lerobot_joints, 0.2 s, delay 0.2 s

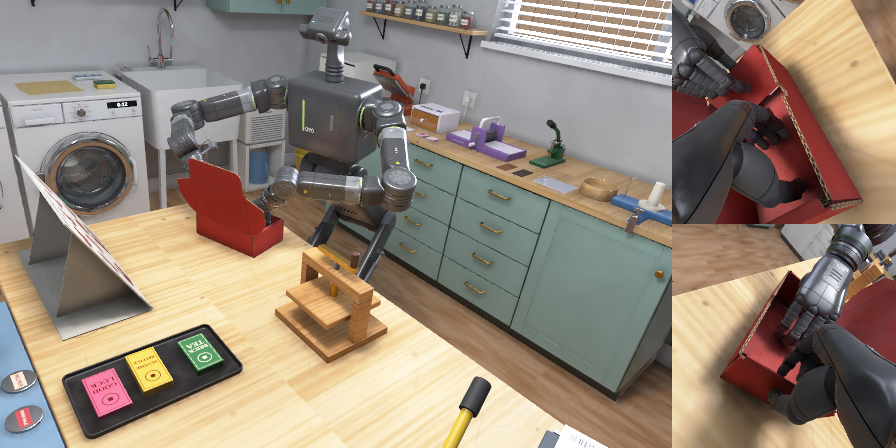R joints 74 41 -74 92 104 -63 -50, 480 -95 834, 0 7 -100, -2 100 7, 9, tips 15 28 123, 16 61 123, 7 44 69, -10 41 61, -22 40 55. L joints 72 36 -78 98 86 -55 -35, 468 40 798, 11 0 -99, -2 100 0, 52, tips 15 -13 124, 21 -80 125, 4 -80 125, -13 -81 121, -28 -83 109. Torso joints 232. Base. Camera 1471 889 1522, -77 -44 -46, -53 84 10
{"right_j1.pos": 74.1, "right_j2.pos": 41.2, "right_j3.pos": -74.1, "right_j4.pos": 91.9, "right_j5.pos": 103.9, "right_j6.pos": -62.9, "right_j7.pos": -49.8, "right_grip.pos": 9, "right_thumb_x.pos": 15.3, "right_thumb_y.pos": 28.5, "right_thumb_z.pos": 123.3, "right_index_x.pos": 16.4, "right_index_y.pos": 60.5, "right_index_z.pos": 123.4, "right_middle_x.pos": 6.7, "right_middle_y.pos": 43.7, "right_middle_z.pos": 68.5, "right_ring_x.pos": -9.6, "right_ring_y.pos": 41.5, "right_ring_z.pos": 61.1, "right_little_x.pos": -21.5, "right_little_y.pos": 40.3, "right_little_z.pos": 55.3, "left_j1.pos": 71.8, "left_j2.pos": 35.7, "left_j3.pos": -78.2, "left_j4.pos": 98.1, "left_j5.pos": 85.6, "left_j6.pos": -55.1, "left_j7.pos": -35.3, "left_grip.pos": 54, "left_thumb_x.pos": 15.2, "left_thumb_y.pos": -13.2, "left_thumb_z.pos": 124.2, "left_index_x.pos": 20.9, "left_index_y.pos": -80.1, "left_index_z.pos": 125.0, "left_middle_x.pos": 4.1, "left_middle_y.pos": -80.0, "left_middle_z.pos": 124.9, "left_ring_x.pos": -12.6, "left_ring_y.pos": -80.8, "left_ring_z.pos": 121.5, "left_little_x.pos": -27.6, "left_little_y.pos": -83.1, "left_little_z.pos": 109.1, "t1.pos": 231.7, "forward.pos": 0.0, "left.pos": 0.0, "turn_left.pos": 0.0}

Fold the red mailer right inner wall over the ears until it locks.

{"right_j1.pos": 73.9, "right_j2.pos": 41.2, "right_j3.pos": -74.0, "right_j4.pos": 91.8, "right_j5.pos": 104.1, "right_j6.pos": -62.8, "right_j7.pos": -50.2, "right_grip.pos": 0, "right_thumb_x.pos": 17.1, "right_thumb_y.pos": 49.4, "right_thumb_z.pos": 117.3, "right_index_x.pos": 17.7, "right_index_y.pos": 47.5, "right_index_z.pos": 119.5, "right_middle_x.pos": 6.7, "right_middle_y.pos": 43.7, "right_middle_z.pos": 67.6, "right_ring_x.pos": -9.6, "right_ring_y.pos": 41.6, "right_ring_z.pos": 60.0, "right_little_x.pos": -21.5, "right_little_y.pos": 40.3, "right_little_z.pos": 54.3, "left_j1.pos": 71.7, "left_j2.pos": 35.1, "left_j3.pos": -79.4, "left_j4.pos": 97.5, "left_j5.pos": 84.0, "left_j6.pos": -55.5, "left_j7.pos": -34.6, "left_grip.pos": 59, "left_thumb_x.pos": 15.2, "left_thumb_y.pos": -13.7, "left_thumb_z.pos": 124.2, "left_index_x.pos": 21.2, "left_index_y.pos": -90.2, "left_index_z.pos": 125.8, "left_middle_x.pos": 4.1, "left_middle_y.pos": -80.2, "left_middle_z.pos": 124.6, "left_ring_x.pos": -12.7, "left_ring_y.pos": -80.7, "left_ring_z.pos": 121.5, "left_little_x.pos": -27.6, "left_little_y.pos": -83.1, "left_little_z.pos": 109.1, "t1.pos": 231.0, "forward.pos": 0.0, "left.pos": 0.0, "turn_left.pos": 0.0}
